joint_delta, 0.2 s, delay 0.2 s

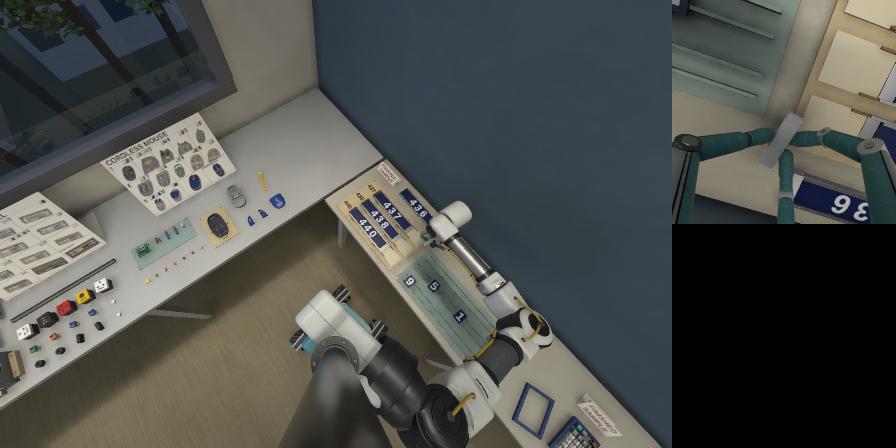R joints 65 23 -89 98 62 -84 7, 553 -13 43, 5 -1 -100, 36 93 1, 17, tips 0 -18 200, 10 9 198, -10 8 199. Torso joints 454. Base. Camera 21 32 1146, 26 25 -93, 69 -72 0

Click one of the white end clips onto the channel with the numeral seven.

R502397476432502507435501t500502500i501499500m499499500 B500500500
